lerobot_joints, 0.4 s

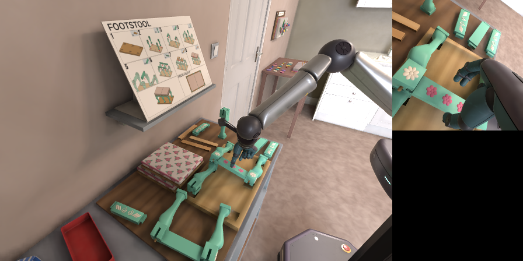R joints 17 65 47 83 106 -76 -20, 603 29 108, 20 15 -97, -22 -96 -19, 58, tips 15 10 124, 24 83 125, 6 83 125, -10 40 66, -21 39 60. Torso joints 741. Base. Camera 544 661 659, 30 -78 -55, -93 -36 1
{"j1.pos": 17.0, "j2.pos": 65.0, "j3.pos": 47.4, "j4.pos": 83.0, "j5.pos": 105.5, "j6.pos": -75.9, "j7.pos": -20.2, "grip.pos": 60, "thumb_x.pos": 14.8, "thumb_y.pos": 10.4, "thumb_z.pos": 124.2, "index_x.pos": 23.5, "index_y.pos": 83.3, "index_z.pos": 125.1, "middle_x.pos": 6.3, "middle_y.pos": 83.4, "middle_z.pos": 125.2, "ring_x.pos": -9.8, "ring_y.pos": 40.1, "ring_z.pos": 66.3, "little_x.pos": -21.3, "little_y.pos": 38.9, "little_z.pos": 59.9, "t1.pos": 741.0, "forward.pos": 0.0, "left.pos": 0.0, "turn_left.pos": 0.0}

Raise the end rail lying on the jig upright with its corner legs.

{"j1.pos": 10.2, "j2.pos": 68.5, "j3.pos": 43.6, "j4.pos": 78.8, "j5.pos": 104.2, "j6.pos": -82.1, "j7.pos": -18.4, "grip.pos": 61, "thumb_x.pos": 14.9, "thumb_y.pos": 10.1, "thumb_z.pos": 124.2, "index_x.pos": 23.5, "index_y.pos": 83.2, "index_z.pos": 125.0, "middle_x.pos": 6.3, "middle_y.pos": 83.1, "middle_z.pos": 125.2, "ring_x.pos": -10.3, "ring_y.pos": 40.1, "ring_z.pos": 66.1, "little_x.pos": -20.5, "little_y.pos": 38.8, "little_z.pos": 59.4, "t1.pos": 741.0, "forward.pos": 0.0, "left.pos": 0.0, "turn_left.pos": 0.0}
